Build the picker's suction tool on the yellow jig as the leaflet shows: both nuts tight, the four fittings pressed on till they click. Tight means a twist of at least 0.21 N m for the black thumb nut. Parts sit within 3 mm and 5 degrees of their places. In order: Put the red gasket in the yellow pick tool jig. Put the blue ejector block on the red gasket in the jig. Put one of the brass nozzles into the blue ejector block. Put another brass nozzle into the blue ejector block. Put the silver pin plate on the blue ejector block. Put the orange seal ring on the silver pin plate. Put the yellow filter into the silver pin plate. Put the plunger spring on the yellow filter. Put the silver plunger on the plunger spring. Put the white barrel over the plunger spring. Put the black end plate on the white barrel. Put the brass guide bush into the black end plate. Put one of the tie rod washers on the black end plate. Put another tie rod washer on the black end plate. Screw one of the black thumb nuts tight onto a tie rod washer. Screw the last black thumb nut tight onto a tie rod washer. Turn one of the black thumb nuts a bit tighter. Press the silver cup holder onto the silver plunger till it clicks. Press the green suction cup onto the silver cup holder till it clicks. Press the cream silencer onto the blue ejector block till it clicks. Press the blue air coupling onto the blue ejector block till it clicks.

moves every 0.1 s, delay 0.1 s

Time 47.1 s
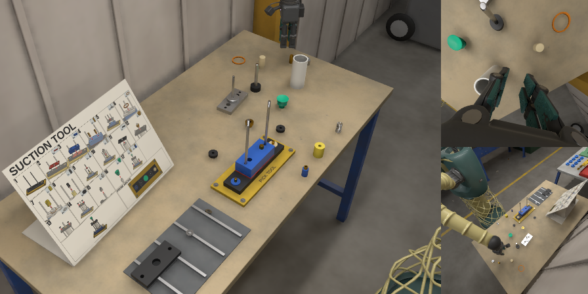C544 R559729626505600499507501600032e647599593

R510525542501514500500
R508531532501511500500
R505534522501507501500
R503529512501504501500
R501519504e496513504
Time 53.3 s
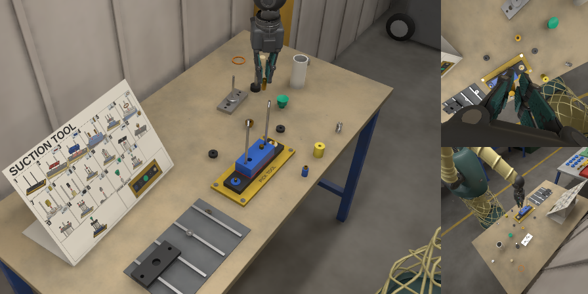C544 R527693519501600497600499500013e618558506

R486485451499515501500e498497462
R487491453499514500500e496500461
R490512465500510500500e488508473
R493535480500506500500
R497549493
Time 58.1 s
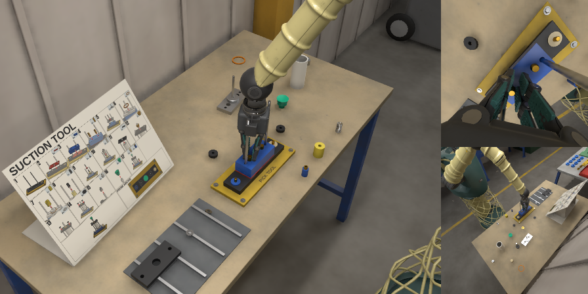C544 R521743498500600496598499478013e589586493

hold
hold
hold
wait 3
R500489500
R500475500
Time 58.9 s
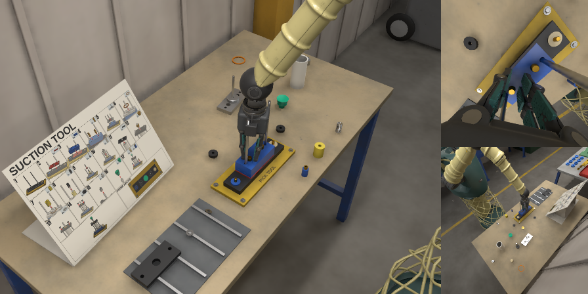C544 R521743498500600496598499478022e590585493

R501460499
R501451499e523471499
R500448500
R500447500
R501447500
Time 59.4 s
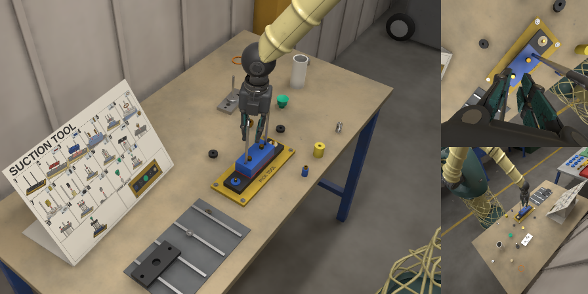C544 R521719498499600496598500478022e603569491

R500449501
R498457513500499499500
R496470527500498499534
R494492540500496499500
R493510547501495500500e492510535
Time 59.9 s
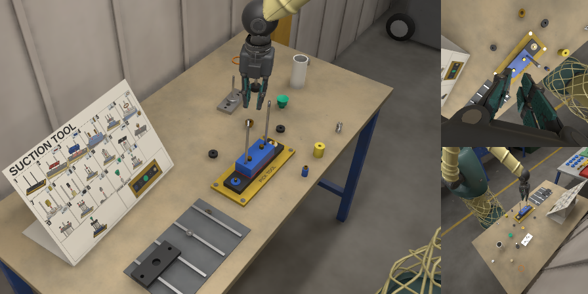C544 R520697506500600496598500481029e611562496

R493519550501495500500
R494519551501495500500
R494518549501495500500
R494518548501495500500
R493519548501495500500
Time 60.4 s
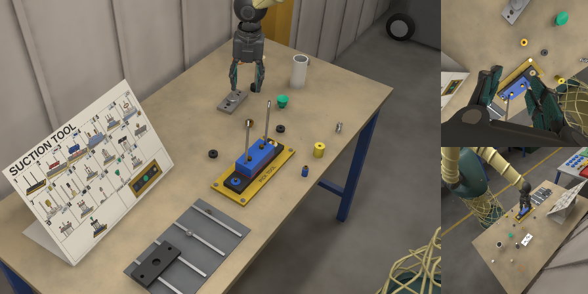C544 R516706533501600497600499490056e605571516

R493519549501496500500
R494519549501495500500
R494519549502495500500
R494518549502495501500e494524532
R493518548501496501500e496525533
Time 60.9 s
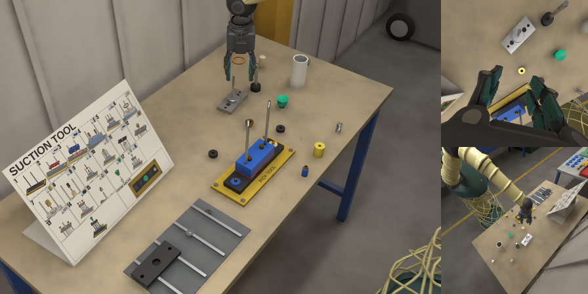C544 R513717560502600498600498500056e601584533

R494520545501496501500e495526529
R495521537501496500500e494525523
R497519523
R498515511501499501500
R499507503
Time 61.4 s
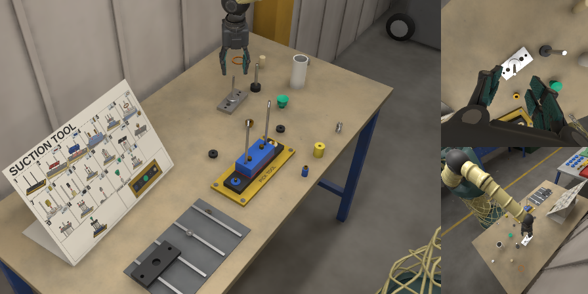C544 R510728579502600499600498506056e598596545

hold
hold
hold
hold
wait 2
R500509500
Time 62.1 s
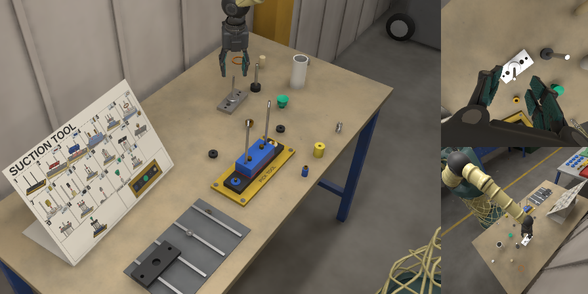C544 R510729579501600500600499506056e598596545

R500519500
R500526500
R500528500
R501530500
R500530500
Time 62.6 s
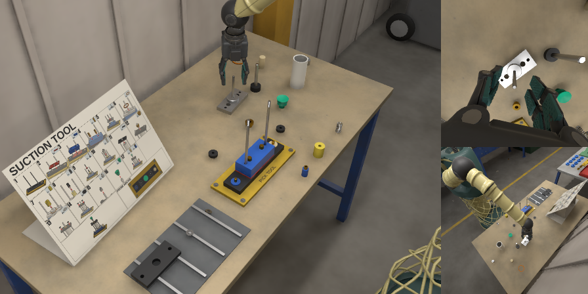C544 R510741580501600499600499506056e593604546

R500530500
R500528500
R500522499
R500516499
R500508500
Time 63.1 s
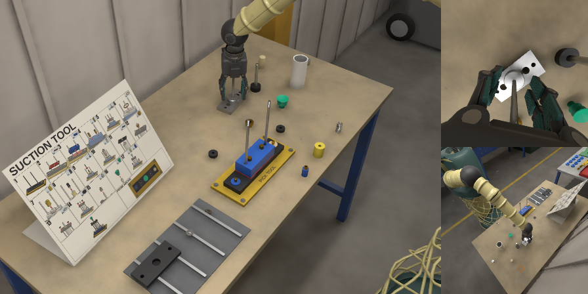C544 R510755580501600499600499506056e589613547

hold
hold
R500499499
hold
hold
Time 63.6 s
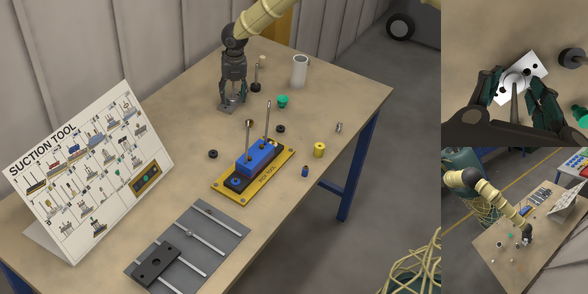C544 R510757580501600500600499506056e589614547

R500499500500500500460
R500499500500500500460
R500500500500500500460
R500500500500500500460
hold
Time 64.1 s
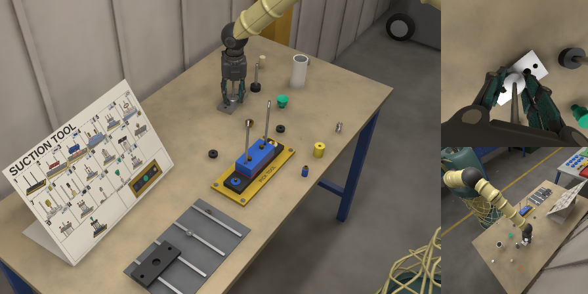C544 R510756580501600499600499506041e589614547

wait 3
R501488497
R502476493e507480497
R504465480500501500500e509469489
R507460466500502500500e509462479
R508460459e509460473
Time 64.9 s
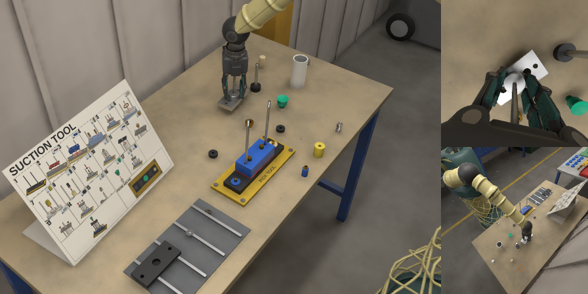C544 R511746574500600499600500505041e593601542

R508461458500502499500e510461471
R509462458500502499500
R509463458500502499500
R509463457
R509462457499502499500
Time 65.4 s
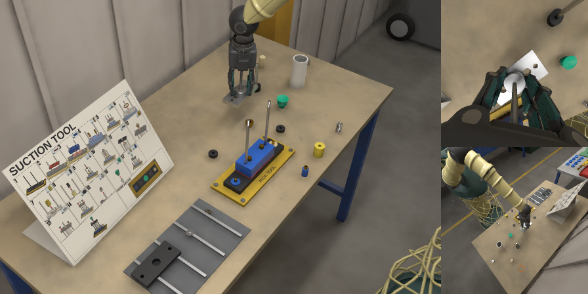C544 R516726551501600500600499501041e599581525

R509463458
R508463458500502500500
R508463457500502500500e519472471
R509462456
R509462457499502499500
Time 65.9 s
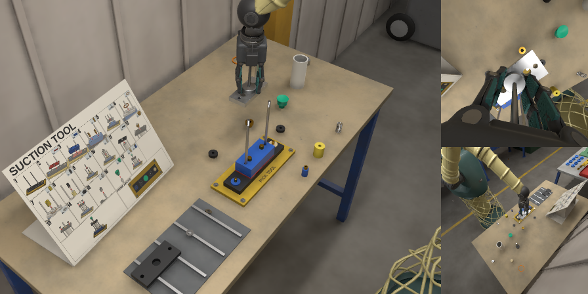C544 R521706529500600500600500498041e609565509

R508465458
R508473458500502500500
R508483460500502500500
R506498473
R502509488
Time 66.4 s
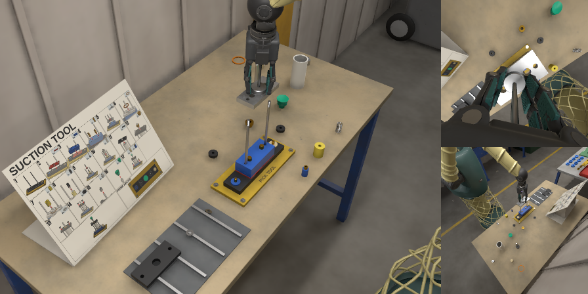C544 R525693507501600500600499495041e616557494

R500509498
hold
R501498499
hold
hold
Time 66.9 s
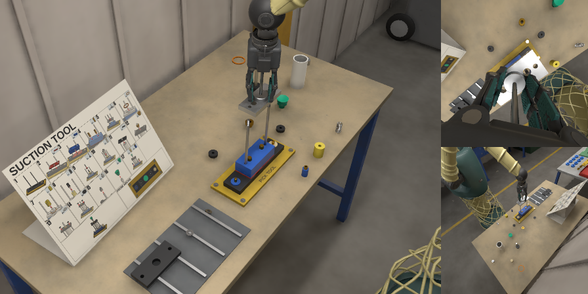C544 R526695505501600500600499495041e615558494

hold
R500499500
R500499500
hold
hold
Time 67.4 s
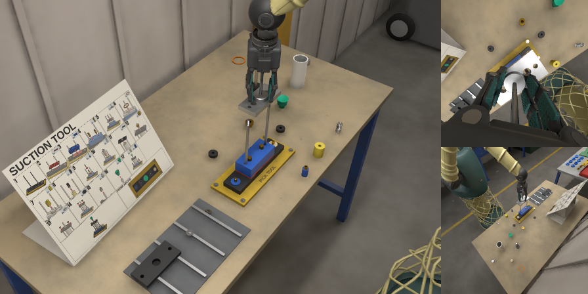C544 R525696505501600500600499495041e615558494

hold
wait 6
R501498499
hold
hold
hold
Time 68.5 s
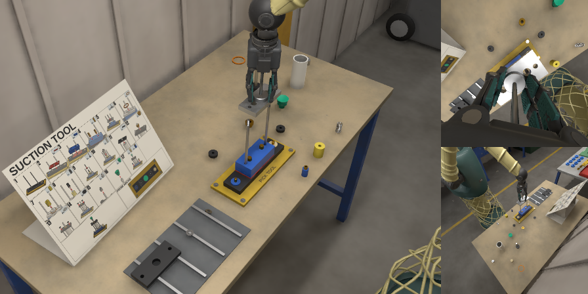C544 R525696505501600500600499495041e615558494

hold
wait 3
R499501493
R499502486
R499502485
R499501488
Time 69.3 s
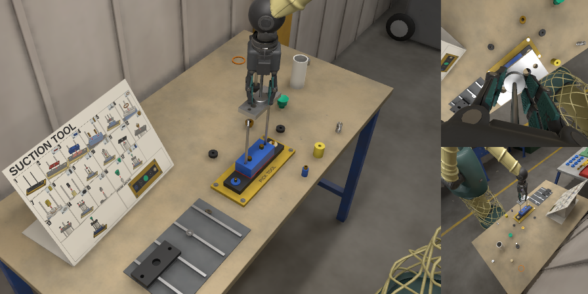C544 R525697502501600500600499495041e614559491

R500500493
R500500498
R500499500
hold
hold
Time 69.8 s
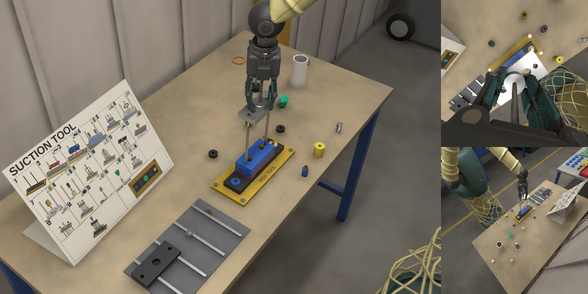C544 R525697499501600500600499495041e614559490

R500501500
R500503500e498502505
R500504499e497502505
R501505500e497502502
R501504500e497503500
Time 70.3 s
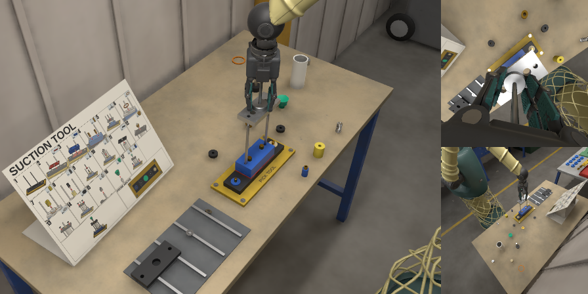C544 R525699499501600500600499495041e613560491

R500504500
R500504500
R500504500
R501504499
R501504499
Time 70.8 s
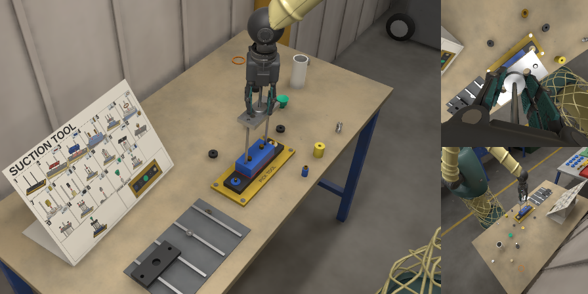C544 R525702499501600500600499495041e611561491

R500504500
R500503500
R500502500
hold
hold
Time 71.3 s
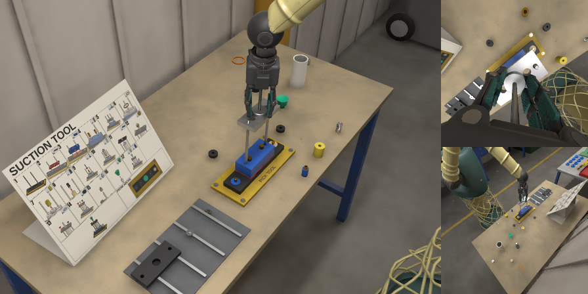C544 R525704499501600500600499495041e611562491

R501508500
R501518500
R500524500
R500525500
R500525499
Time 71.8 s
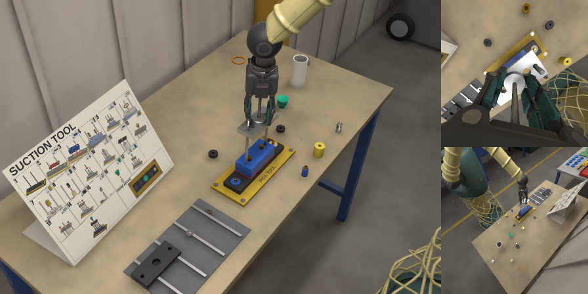C544 R525714500501600500600499495041e605567492

R500525499
R500525500
R500525500
R501525500
R501525500
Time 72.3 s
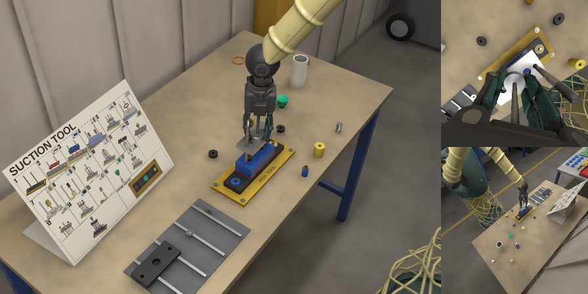C544 R525728499501600500600499495041e598575492

R500521500
R500516500
R501508500
hold
hold
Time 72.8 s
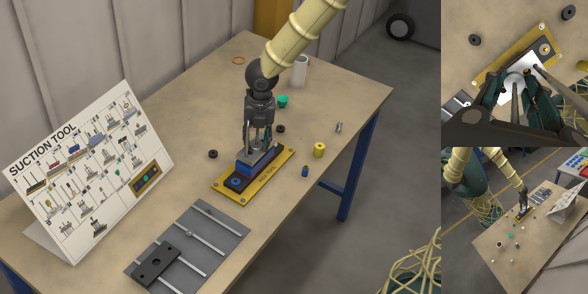C544 R525736500501600500600499495041e594580492

R500499500
R500501500
R500503500
R500505499
R500505499
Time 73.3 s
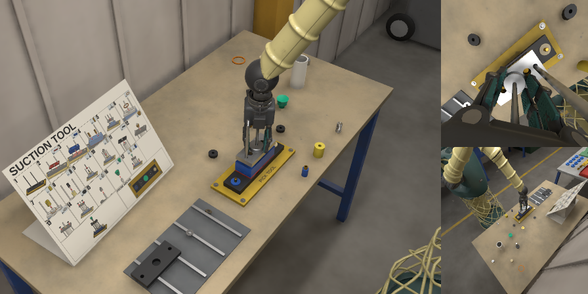C544 R525738499501600500600499495041e593581492

R500504500
R500503500
hold
hold
R500501500500501500514
R500501500500501500506
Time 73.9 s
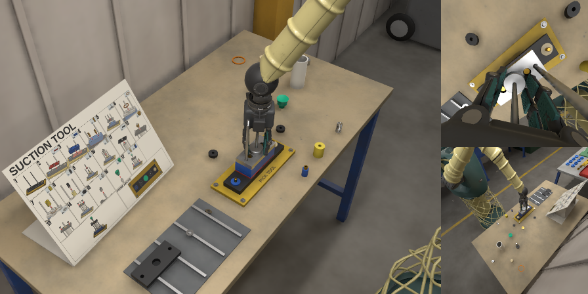C544 R525739499501600500600499495041e592582492

hold
hold
hold
hold
hold
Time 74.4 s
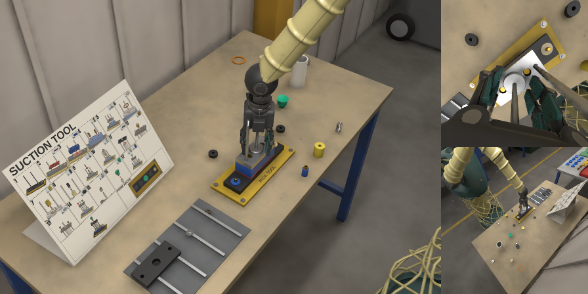C544 R525740499501600500600499494047e592582492

hold
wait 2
R500488500e506492505
R500475500e513484504
R501460500e520476499
R502451499
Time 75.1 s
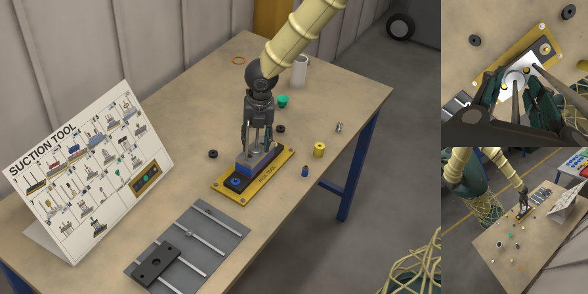C544 R525732500501600500600499494047e597576493

R500446499
R500447500
R500447500
R500448503
R499457517
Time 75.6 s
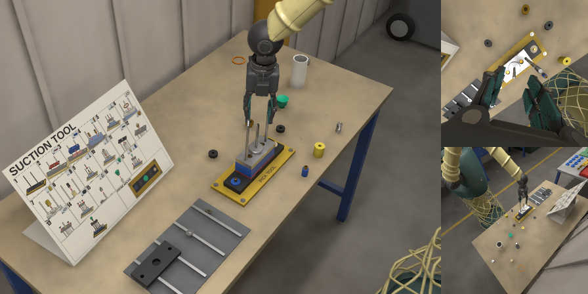C544 R525703500501600500600499494047e612560490

R499471533500500499517e512490523
R498492545
R497507551
R497516550
R497517551
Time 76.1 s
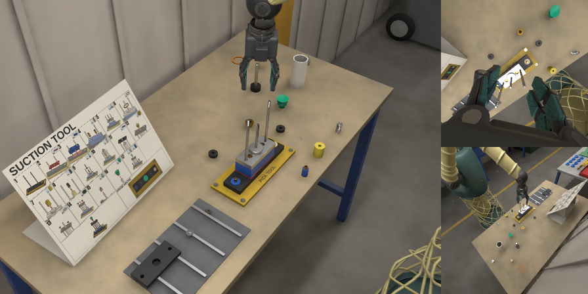C544 R524696521501600500600499494064e613561505

R498518550
R498518551
R497517550e494516535
R498517550e494518535
R498517550
